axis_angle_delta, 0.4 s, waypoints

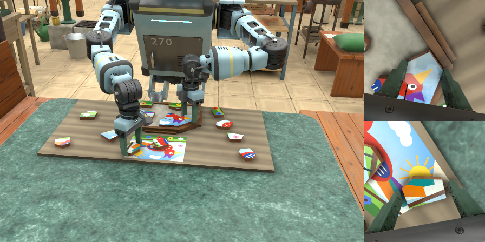R 651 -78 34, 0 0 -100, 92 -39 0, 74. L 438 104 46, 2 -1 -100, 74 67 1, 53. Base. Camera 1633 176 716, -86 -7 -50, -10 100 2

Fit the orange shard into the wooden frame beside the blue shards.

right position: 0.0 0.0 0.2; rotation: 0.51 -0.50 -0.70 0.7; gripper: 5.2
left position: 0.0 0.0 0.0; rotation: -0.15 0.13 0.98 0.2; gripper: 6.9
base: 0.0 0.0 0.0
